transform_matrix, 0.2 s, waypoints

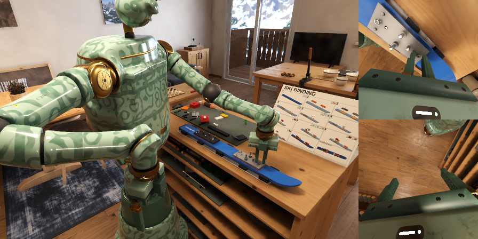R 282 -371 175, 1 0 -100, -1 100 0, 110. L 550 99 67, 0 0 -100, 100 0 0, 18. Base. Camera 530 -735 653, -35 83 -44, 93 37 -4
right matrix: -1.000 -0.008 0.012 0.282 -0.008 1.000 -0.001 -0.371 -0.012 -0.001 -1.000 0.175; gripper: 0.110
left matrix: -0.003 1.000 -0.003 0.550 1.000 0.003 -0.004 0.099 -0.004 -0.003 -1.000 0.067; gripper: 0.018
base: 0.000 0.000 0.000

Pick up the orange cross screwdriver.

left matrix: -0.055 0.998 -0.012 0.546 0.998 0.055 -0.007 0.106 -0.006 -0.012 -1.000 0.089
